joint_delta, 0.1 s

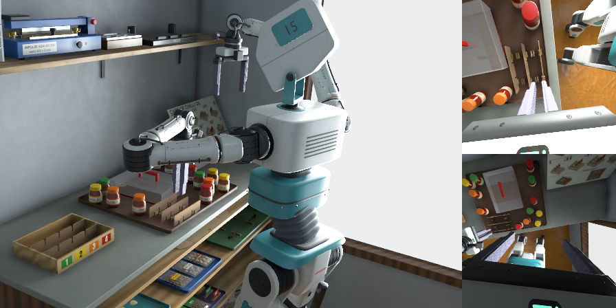R joints 147 8 -122 66 -32 100 -134, 436 -63 1278, 0 0 -100, 0 -100 0, 128. L joints 79 67 -74 134 90 -97 -5, 325 254 972, 0 1 -100, -95 -31 -1, 16. Torso joints 391. Base. Camera -920 1262 1679, 67 -67 -33, -69 -72 8

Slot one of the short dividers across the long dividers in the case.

R500500500500500500500500 L483437486504473507564500
